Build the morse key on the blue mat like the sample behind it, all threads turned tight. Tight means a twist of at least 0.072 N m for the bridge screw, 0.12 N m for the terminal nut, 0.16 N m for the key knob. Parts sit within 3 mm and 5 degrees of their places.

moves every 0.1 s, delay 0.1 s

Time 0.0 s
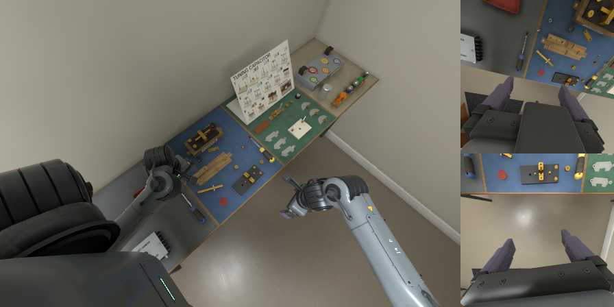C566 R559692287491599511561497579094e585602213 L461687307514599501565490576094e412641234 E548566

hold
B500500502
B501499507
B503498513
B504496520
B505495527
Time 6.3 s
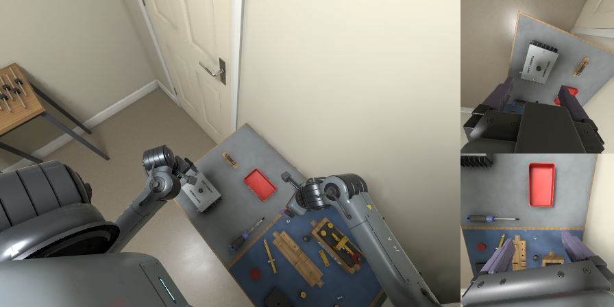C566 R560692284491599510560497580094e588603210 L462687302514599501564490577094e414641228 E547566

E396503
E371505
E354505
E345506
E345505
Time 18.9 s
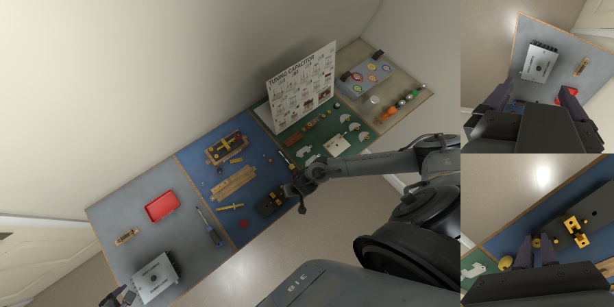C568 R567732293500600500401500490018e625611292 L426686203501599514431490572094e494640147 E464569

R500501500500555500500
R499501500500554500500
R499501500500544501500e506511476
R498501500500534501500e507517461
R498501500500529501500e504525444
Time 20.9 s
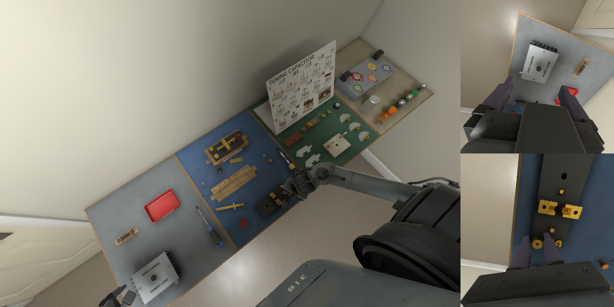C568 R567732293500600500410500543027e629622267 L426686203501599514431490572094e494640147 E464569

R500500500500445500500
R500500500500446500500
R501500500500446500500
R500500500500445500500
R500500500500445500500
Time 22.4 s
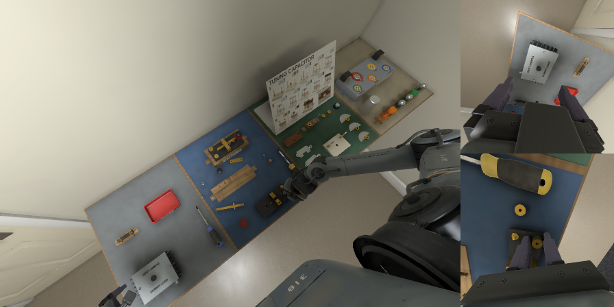C568 R567732293500600500590500457027e624610295 L426686203501599514431490572094e494640147 E464569

R500500500500445500500
R500499500500445500500
R500499500500446500500
R500500500500446500500
R500500500500445500500
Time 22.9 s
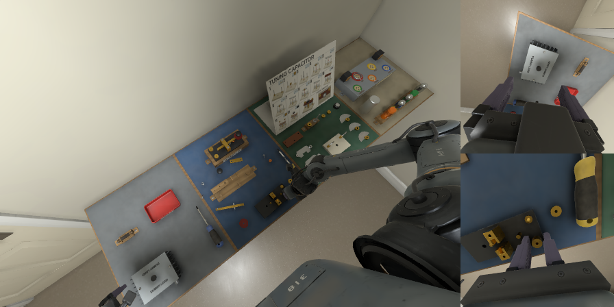C568 R568732293500600500583500556027e622608300 L426686203501599514431490572094e494640147 E464569

R500500500500445500500
R499500500500445500500
R499500500500445500500
R500500500500445500500e492495511
R500500500500451500500
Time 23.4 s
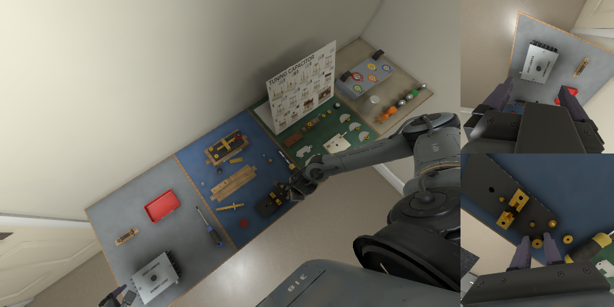C568 R567732293500600500492500600027e619606303 L426686203501599514431490572094e494640147 E464569

R500500501500471500500
hold
R501500499499499500500
hold
hold
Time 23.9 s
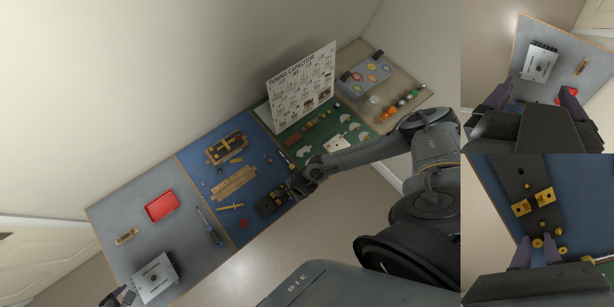C568 R568732293500600500457500590027e617605306 L426686203501599514431490572094e494640147 E464569

R499500500500500500481
hold
hold
hold
hold
hold
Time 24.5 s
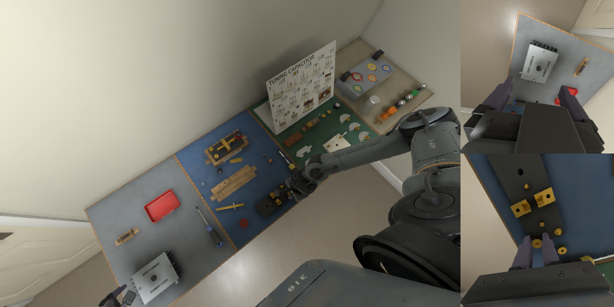C568 R567732293500600500457500590018e617605306 L426686203501599514431490572094e494640147 E464569

R500500500500505500500
R500500500500526500500
R500500500500546500500
R500500500500553500500
R500500500500554500500
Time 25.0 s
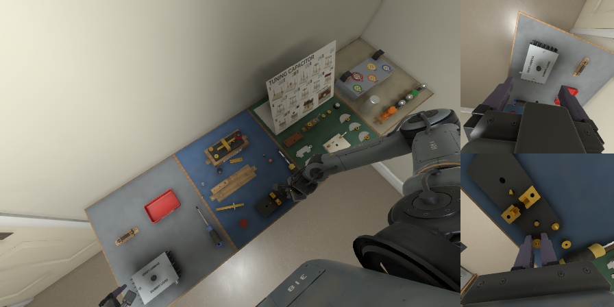C568 R567732293500600500493500600017e618606305 L426686203501599514431490572094e494640147 E464569

R500500500500555500500
R500500500500555500500
R500500500500555500500
R500500500500555500500
R500500500500555500500
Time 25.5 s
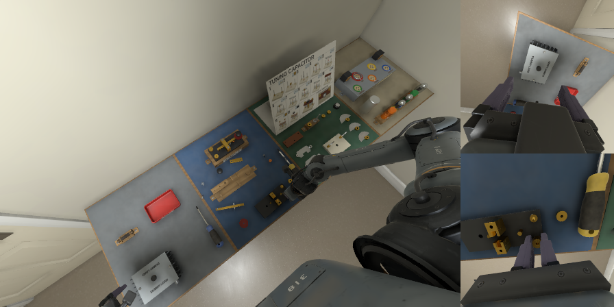C568 R567732293500600500582500557017e621607301 L426686203501599514431490572094e494640147 E464569

R500500500500555500500
R500500500500554500500
R500500500500554500500
R500500500500555500500e502503495
R500500500500555500500
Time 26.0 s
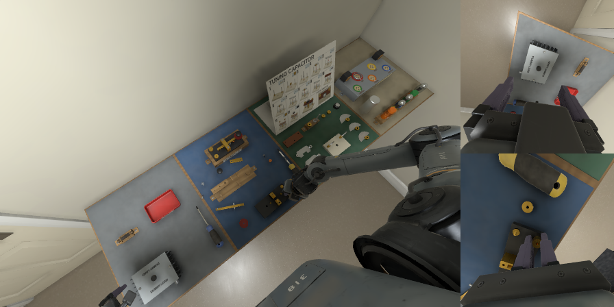C568 R567732293500600500590500457017e624609296 L426686203501599514431490572094e494640147 E464569

R500500500499555500500
R500500500500555500500
R500500500500555500500
R500500500500555500500
R500500500500555500500
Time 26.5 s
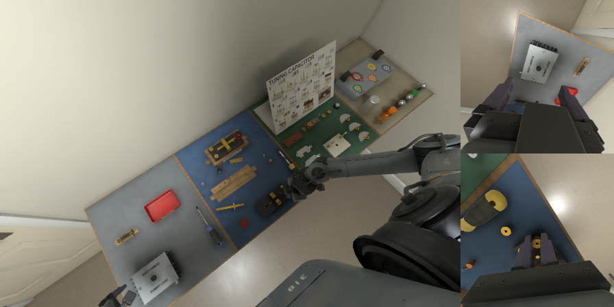C568 R567732293500600500508500400017e625611292 L426686203501599514431490572094e494640147 E464569

R500500500500554500500
R500500500500554500500
R500500500500555500500
R500500500500555500500
R500500500500555500500e503507484
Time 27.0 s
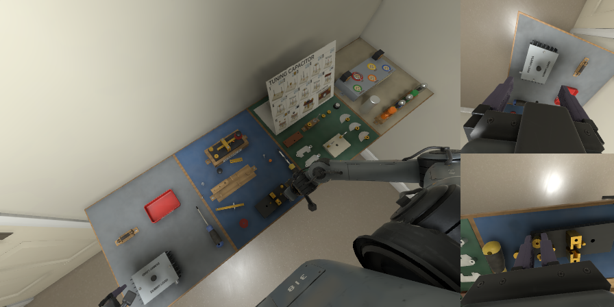C568 R567732293500600500417500444017e628615284 L426686203501599514431490572094e494640147 E464569

R500500500500554500500
R500500500500554500500
R500500500500555500500
R500500500500555500500
R498500500500554501500e494520453
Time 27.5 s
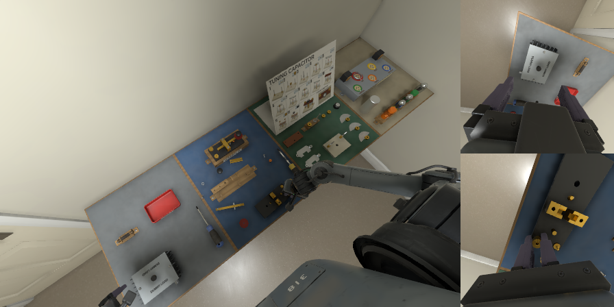C568 R567732293500600500410500543017e629620272 L426686203501599514431490572094e494640147 E464569

R499500500500549500500e488523443
R500500499500529500500
R500500500500509500500
R500500500500501500500
hold
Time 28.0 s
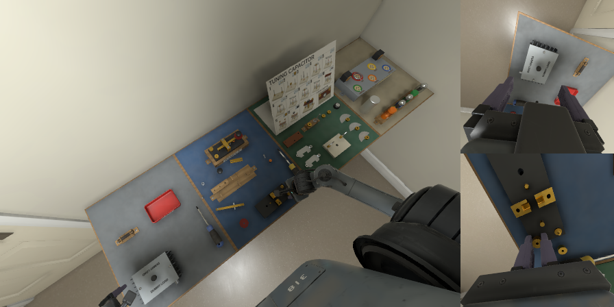C568 R567733293500600500457500590017e625628253 L426686203501599514431490572094e494640147 E464569

R500500500500500500510
hold
hold
hold
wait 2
R500500500500494500500e499501498
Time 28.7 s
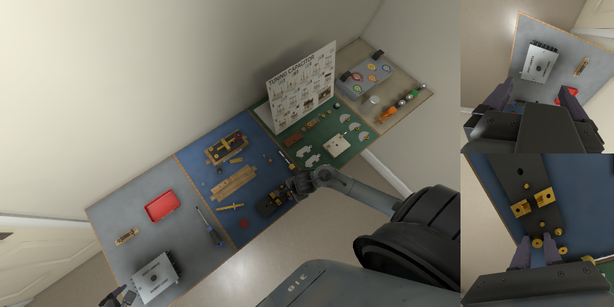C568 R567733293500600500457500590027e625628253 L426686203501599514431490572094e494640147 E464569

R500500500500474500500e502498505
R499500500500455500500
R500500502500447500500
R500500501500445500500
R500500499500445500500
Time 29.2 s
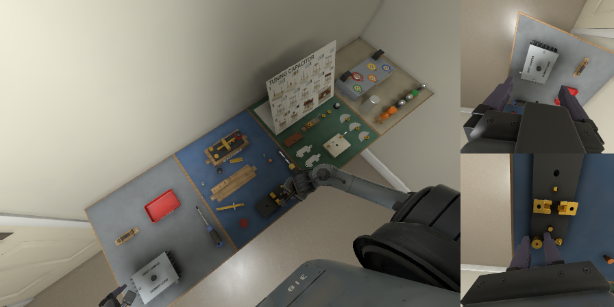C568 R567733294500600500415500552027e628624262 L426686203501599514431490572094e494640147 E464569

R500500499500446500500
R500500500500446500500
R500500501500446500500
R500500500499445500500
R500499500499445500500
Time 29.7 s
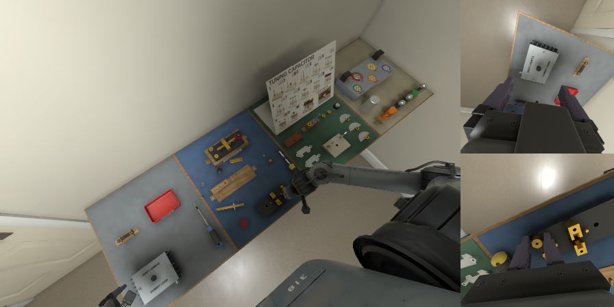C568 R567733293500600501412501452027e629618278 L426686203501599514431490572094e494640147 E464569

R500499500500446500500
R500500500500446500500
R500501500500446500500
R500500500500445500500
R500500500500445500500
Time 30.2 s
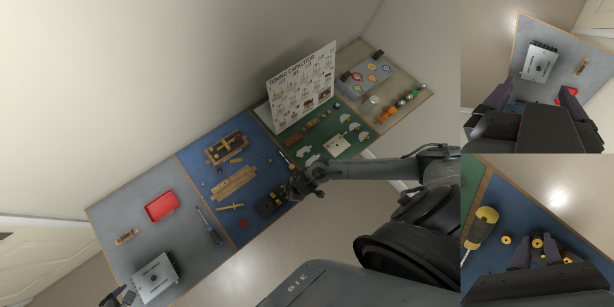C568 R567733293500600500497500400027e627613288 L426686203501599514431490572094e494640147 E464569

R500500500500445500500
R500500500500445500500
R500500500500446500500
R500500500500446500500
R500500500500445500500
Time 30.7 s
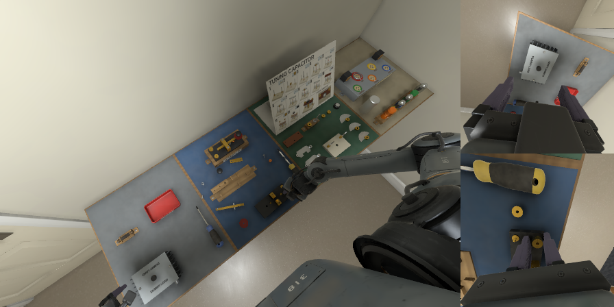C568 R567733293500600500585500448027e624610294 L426686203501599514431490572094e494640147 E464569

R500500500500445500500
R500500500500445500500
R500499500500446500500
R500499500500446500500
R500500500500445500500
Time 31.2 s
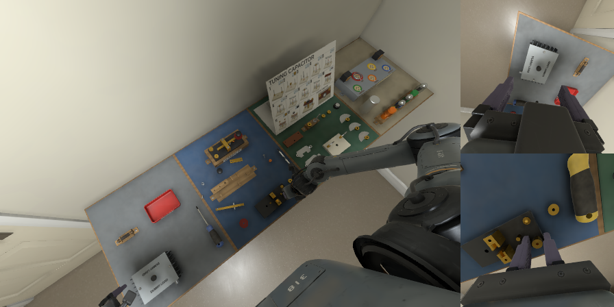C568 R567733293500600500588500548027e622608299 L426686203501599514431490572094e494640147 E464569

R500500500500445500500
R500500500500445500500
R500500499500445500500
R500500499500446500500e492496511
R500500500500451500500
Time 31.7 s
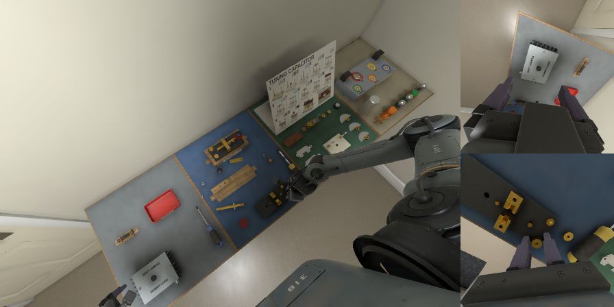C568 R567733293500600500502500600027e620607303 L426686203501599514431490572094e494640147 E464569

R499500501500471500500
R500500500499490500500
hold
hold
R500500500500501500481
